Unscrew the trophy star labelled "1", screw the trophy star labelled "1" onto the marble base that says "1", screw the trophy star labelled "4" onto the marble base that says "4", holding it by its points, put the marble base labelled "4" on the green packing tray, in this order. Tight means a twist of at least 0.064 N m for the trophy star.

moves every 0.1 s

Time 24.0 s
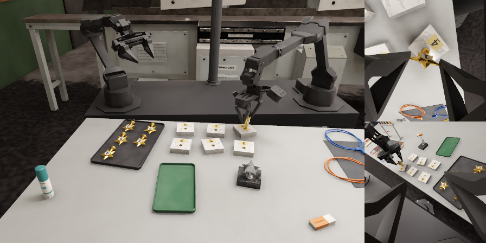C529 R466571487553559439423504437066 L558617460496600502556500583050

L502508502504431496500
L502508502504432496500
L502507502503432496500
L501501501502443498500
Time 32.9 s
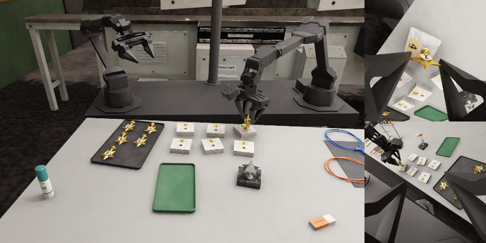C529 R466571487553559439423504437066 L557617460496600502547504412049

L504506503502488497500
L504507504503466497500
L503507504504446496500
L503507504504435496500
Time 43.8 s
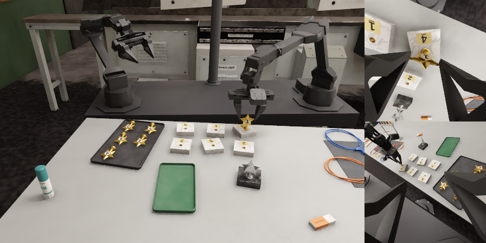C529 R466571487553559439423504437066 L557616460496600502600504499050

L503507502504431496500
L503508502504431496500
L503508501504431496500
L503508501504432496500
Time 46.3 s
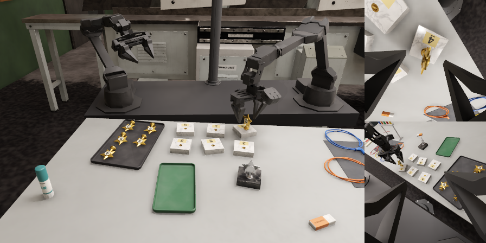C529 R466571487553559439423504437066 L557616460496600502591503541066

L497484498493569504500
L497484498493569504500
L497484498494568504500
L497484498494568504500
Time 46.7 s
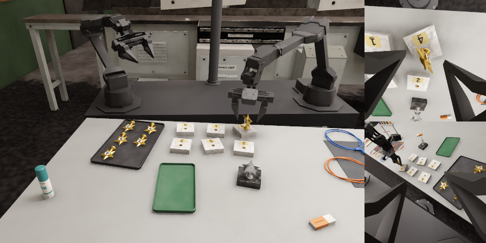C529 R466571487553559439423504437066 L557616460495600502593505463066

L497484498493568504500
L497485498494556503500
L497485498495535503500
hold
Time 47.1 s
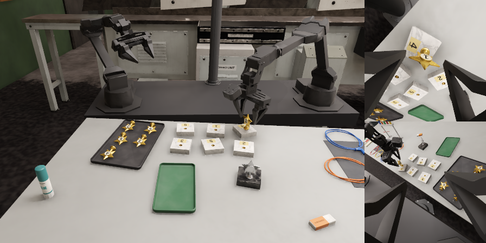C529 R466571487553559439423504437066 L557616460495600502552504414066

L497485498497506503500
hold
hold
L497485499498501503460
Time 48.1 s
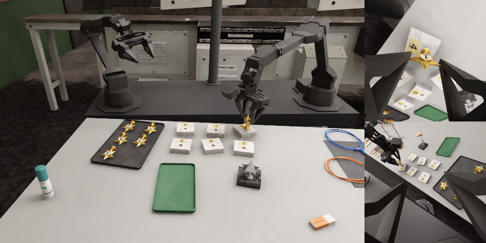C529 R466571487553559439423504437066 L557616460495600502547504412049

L502508501503466497500
L502508501503446496500
L502508502504436496500
L502508502504433496500
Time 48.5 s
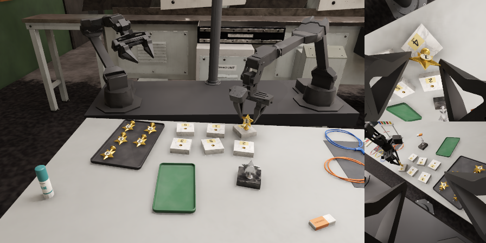C529 R466571487553559439423504437066 L557616460496600502577505437049

L502508502504432496500
L502508502504431496500
L502508502504431496500
L502508503504432496500
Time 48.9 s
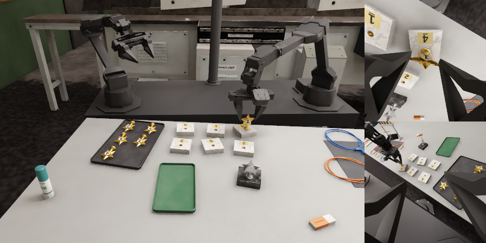C529 R466571487553559439423504437066 L558616460496600502598504519049

L502508503504432497500
L501507503504432497500
L501507503504432497500
L501507503504432497500
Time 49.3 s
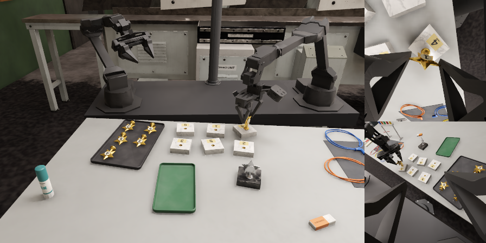C529 R466571487553559439423504437066 L558616460496600502556500583049

L501507503504432497500
L501507503504432497500
L501507502504432497500
L500501501503443499500
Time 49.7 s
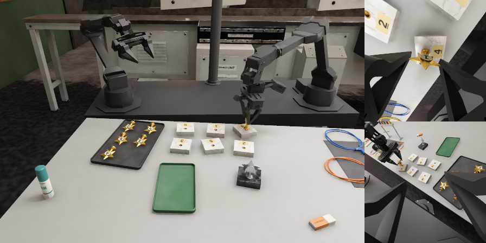C529 R466571487553559439423504437066 L558616460496600502482497598049

L498490499500464502500
L496484498499483504517
L496483498
hold
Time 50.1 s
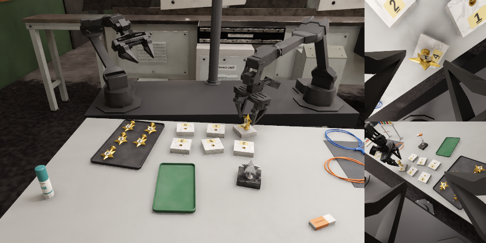C529 R466571487553559439423504437066 L557616460496600503452496588066

hold
L497483498497512503500
L497483498495534504500
L497483498494554504500
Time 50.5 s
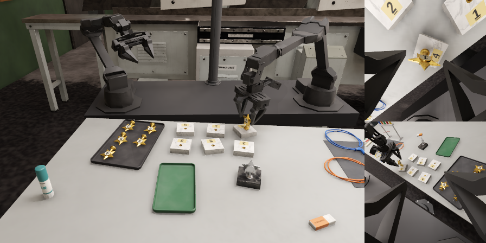C529 R466571487553559439423504437066 L557616460496600503463496593066

L497483498493565504500
L497483498493568504500
L497483498493568504500
L497483498493568504500
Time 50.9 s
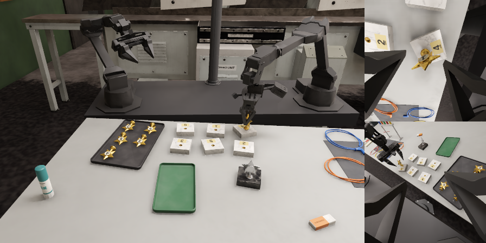C529 R466571487553559439423504437066 L557616460496600503537499593066

L497483498493568504500
L497483498493569504500
L497483498494569504500
L496484498494569504500
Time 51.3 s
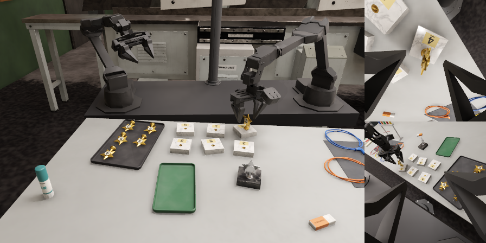C529 R466571487553559439423504437066 L557616460496600502592503539066

L496484498494568504500
L496484498493568504500
L497485498493568504500
L497485498493568504500
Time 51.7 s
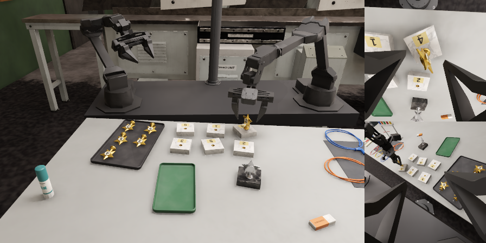C529 R466571487553559439423504437066 L557616460495600502593505463066

L497485498493569504500
L497485499494557503500
L498485499496536503500
hold
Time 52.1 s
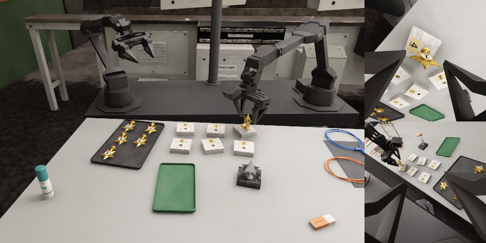C529 R466571487553559439423504437066 L557616460495600502550504414066

hold
hold
hold
L497485499498501503460
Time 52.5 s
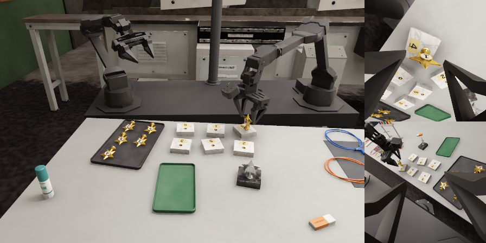C529 R466571487553559439423504437066 L557616460495600502546504411066

L497485499498501503460
L497485499498500503460
L497485499498500503490
L499491499499500501490
L501502501500500499490
L502508502502488497500
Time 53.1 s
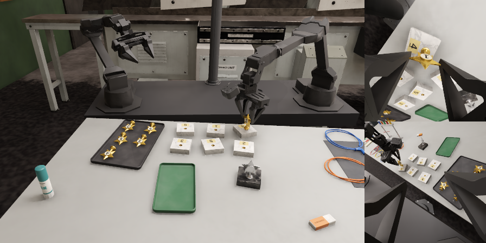C529 R466571487553559439423504437066 L557616460495600502546504411049

L502508502502466497500
L502508502503446496500
L502508502504435496500
L502508502504432496500
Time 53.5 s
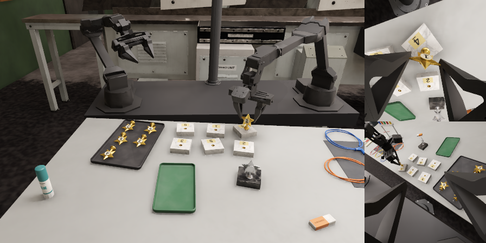C529 R466571487553559439423504437066 L558616460496600502587505452049

L502508503504431496500
L501508503504431496500
L501508503504431497500
L501508503504432497500
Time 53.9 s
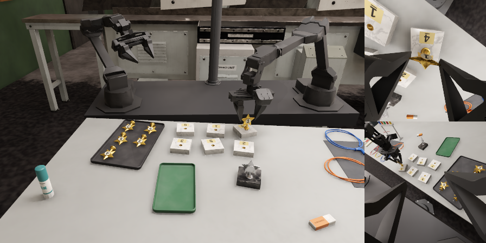C529 R466571487553559439423504437066 L558616460496600502596503529049

L501508503504432497500
L500507503504432497500
L500507503504431497500
L500507503504431497500
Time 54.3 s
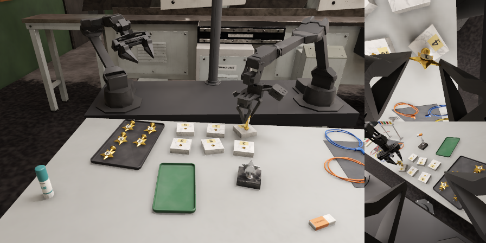C529 R466571487553559439423504437066 L558616460497600502547500588049

L500507503504431497500
L500507503503431497500
L500507502503431497500
L498500501502443499500
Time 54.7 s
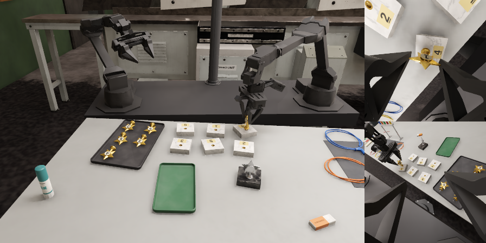C529 R466571487553559439423504437066 L558616460497600503480497598049

L495489498500464502500
L494483497498484504517
L493482496
hold
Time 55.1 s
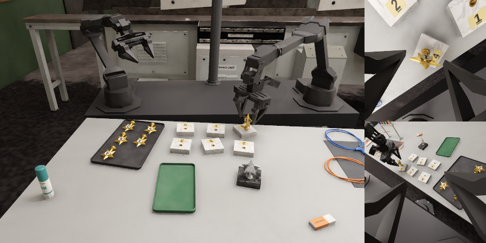C529 R466571487553559439423504437066 L557615460496600502451496587066

hold
L496485498497512504500
L496486498496534504500
L496486499495554504500
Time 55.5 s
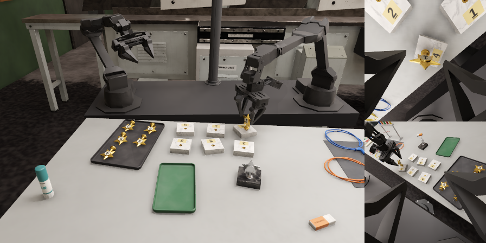C529 R466571487553559439423504437066 L557615460495600502470497595066

L497486499494564504500
L497486499494567504500
L498486499494568504500
L498486499494568503500
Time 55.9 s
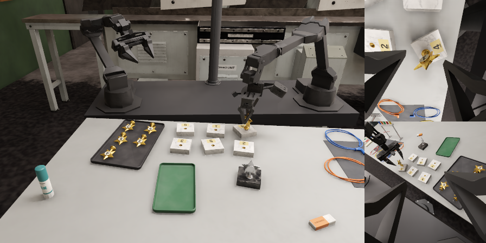C529 R466571487553559439423504437066 L557615460495600502545500589066

L498486499494568503500
L498486499494568503500
L498487499494568503500
L498487499494568503500
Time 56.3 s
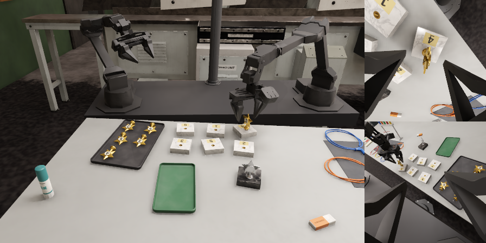C529 R466571487553559439423504437066 L557615460495600502591504541066

L498487499493568503500
L498487499493568503500
L498487499494569503500
L498487500494569503500
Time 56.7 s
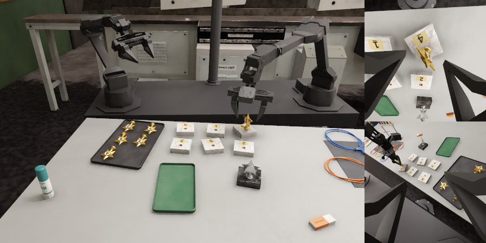C529 R466571487553559439423504437066 L557615460495600502589505455066

L498487500494569503500
L499487500495556503500
L499487500496535503500
L499487500497516503500
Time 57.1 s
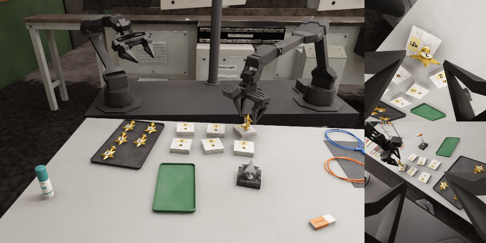C529 R466571487553559439423504437066 L557615460495600502552504415066

hold
hold
hold
L498485499498501503460
L498485499498501503460
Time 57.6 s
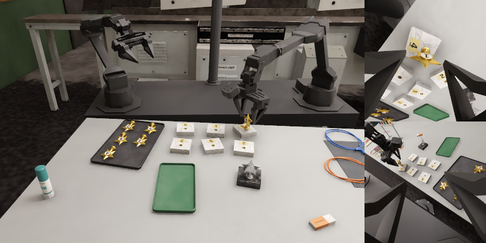C529 R466571487553559439423504437066 L557616460495600502548504412054

L498485499498500503460
L498485499498500503490
L498487500498500502490
L501496501500500500490
L503505502501496498500
L503507502502477497500
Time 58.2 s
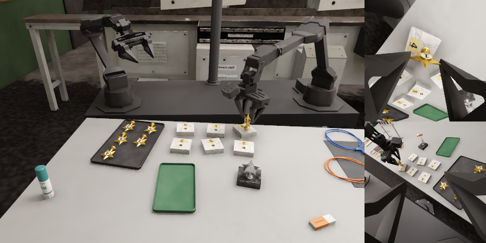C529 R466571487553559439423504437066 L557616460495600502550504413050

L504507502503455497500
L503507502504440496500
L503507502504434496500
L503507503504432496500
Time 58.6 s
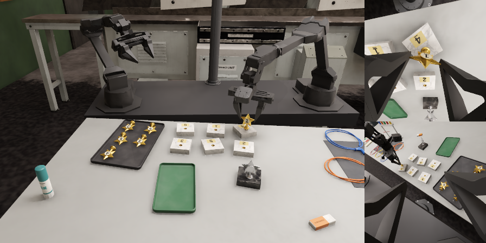C529 R466571487553559439423504437066 L557616460496600502592505462050

L502507503504432496500
L502507503504432497500
L502508503504432497500
L501508503504432497500
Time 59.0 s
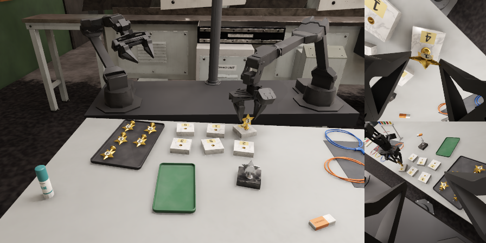C529 R466571487553559439423504437066 L558616460496600502596503529049

L501507503504431497490
L500506503504431497490
L500506502504432497490
L499506502503432498500
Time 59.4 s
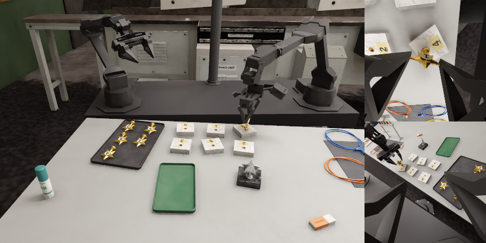C529 R466571487553559439423504437066 L558616460497600502538499592049

L499506502503432498500
L499506501503432498500
L499505501503435498500
L497495500501453501500
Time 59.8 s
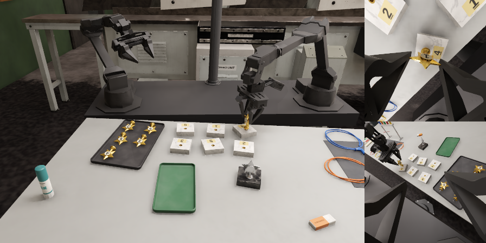C529 R466571487553559439423504437066 L558616460497600503464496593049

L495485499499474503517
L494483498498490504500
hold
hold
